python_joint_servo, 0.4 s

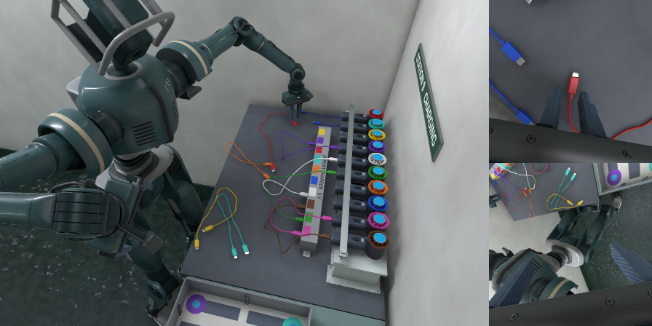R joints -25 118 41 90 -27 105 -166, 355 -313 469, -28 52 -81, 14 -81 -57, 110. L joints 59 94 -101 70 116 -49 -73, 261 665 43, 9 -6 -99, -62 -78 -1, 23. Torso joints 459. Base. Camera 753 -563 1012, -38 61 -69, 85 52 -1
right.servo_j([-0.442, 2.054, 0.717, 1.576, -0.476, 1.831, -2.896])
right.gripper.move(0.110)
left.servo_j([1.032, 1.638, -1.771, 1.229, 2.032, -0.858, -1.280])
left.gripper.move(0.023)
torso.move(0.459)
base.move(0.000, 0.000, 0.000)

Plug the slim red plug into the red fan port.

left.servo_j([0.994, 1.575, -1.800, 1.199, 2.047, -0.800, -1.255])
